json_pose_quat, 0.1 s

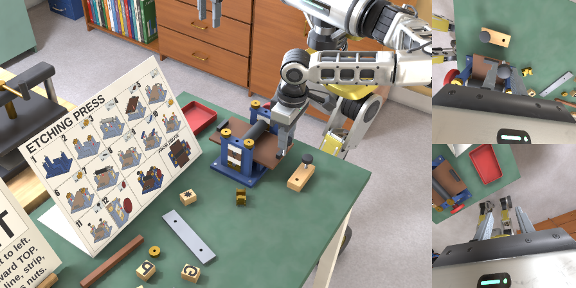R 335 -175 1122, 0 1 -100, -1 -100 -1, 48. L 424 214 990, 0 0 -100, 96 29 0, 28. Base. Camera 1111 743 1761, -48 -55 -68, -75 66 0
{"right": {"position": [0.335, -0.175, 1.122], "rotation": [0.003, -1.000, 0.004, 0.002], "gripper": 0.048}, "left": {"position": [0.424, 0.214, 0.990], "rotation": [0.001, 0.597, 0.802, 0.000], "gripper": 0.028}, "base": [0.000, 0.000, 0.000]}

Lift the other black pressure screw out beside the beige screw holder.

{"left": {"position": [0.414, 0.231, 0.970], "rotation": [0.001, 0.779, 0.627, 0.000], "gripper": 0.000}}
